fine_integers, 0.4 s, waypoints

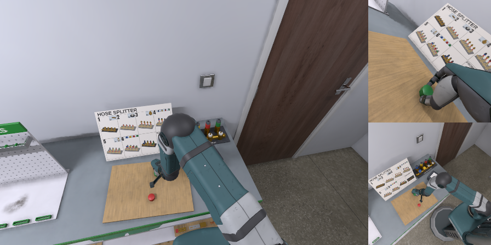R 496 314 27, 4 10 -99, 87 48 8, 14, tips 15 27 124, 16 68 125, 6 43 68. Base. Camera 20 172 928, 69 -1 -73, -2 -100 0
49584,31393,2748,-15782,-26924,-1682,1419,1496,2662,12425,1569,6819,12500,640,4343,6792,0,0,0

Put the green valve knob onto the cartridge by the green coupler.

49904,30933,7505,-15901,-26860,-1687,3,1744,4426,11829,1756,4893,11994,644,4344,6393,-1,0,2
